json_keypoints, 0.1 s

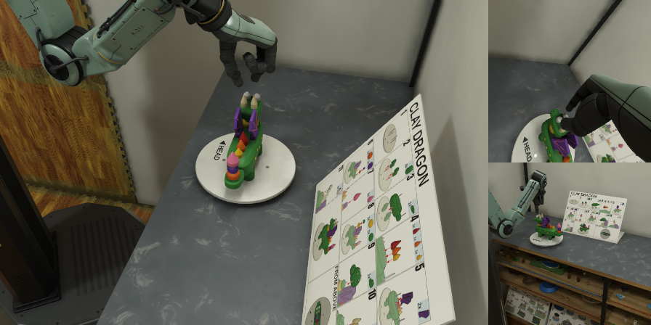R 518 -263 212, 1 1 -100, 100 9 1, 8, tips 19 38 149, 21 75 150, 8 54 88, -13 49 79. Base. Camera 251 -992 715, 24 68 -69, 94 -34 -1
{"arm": {"points": [516.5, -263.3, 332.0, 503.7, -263.9, 211.9, 531.5, -261.3, 212.1], "thumb": [19.5, 37.5, 148.8], "index": [21.1, 75.2, 149.8], "middle": [7.8, 53.8, 87.9], "ring": [-13.4, 48.5, 79.4]}, "base": [0.0, 0.0, 0.000]}

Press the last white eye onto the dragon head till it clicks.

{"arm": {"points": [513.4, -260.5, 335.2, 500.2, -257.3, 215.2, 527.3, -261.7, 215.2], "thumb": [19.7, 38.1, 148.3], "index": [20.9, 74.8, 149.7], "middle": [8.0, 52.8, 89.2]}}
